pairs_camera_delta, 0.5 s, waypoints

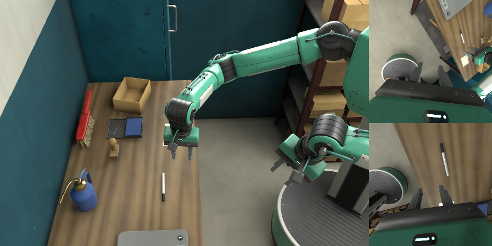R -8 112 1240, 2 71 70, -99 -6 8, 44. L 259 135 955, -25 52 82, -69 -69 23, 40. Camera 1069, -1 -71 -70

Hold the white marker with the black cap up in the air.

R: position x=-67 y=+107 z=-23 rotation rx=-0.6 ry=-7.3 rz=-5.8 | L: position x=-52 y=-2 z=+105 rotation rx=+13.5 ry=-11.2 rz=+11.2
